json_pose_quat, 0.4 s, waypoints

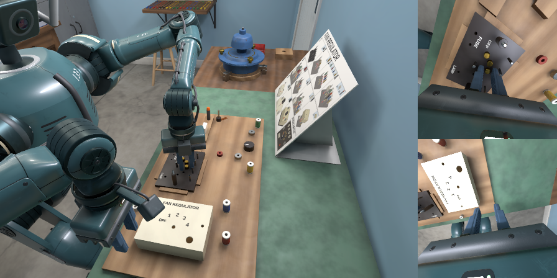R 362 -240 143, 0 0 -100, 0 -100 0, 30. L 387 39 35, 0 -1 -100, 94 34 -1, 18. Base. Camera 560 -424 548, -17 74 -65, 98 20 -3
{"right": {"position": [0.362, -0.240, 0.143], "rotation": [0.001, -1.000, 0.000, -0.002], "gripper": 0.030}, "left": {"position": [0.387, 0.039, 0.035], "rotation": [0.003, 0.576, 0.817, -0.007], "gripper": 0.018}, "base": [0.000, 0.000, 0.000]}

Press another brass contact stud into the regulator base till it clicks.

{"right": {"position": [0.362, -0.240, 0.142]}, "left": {"position": [0.386, 0.042, 0.057], "rotation": [0.002, 0.578, 0.816, -0.007], "gripper": 0.026}}
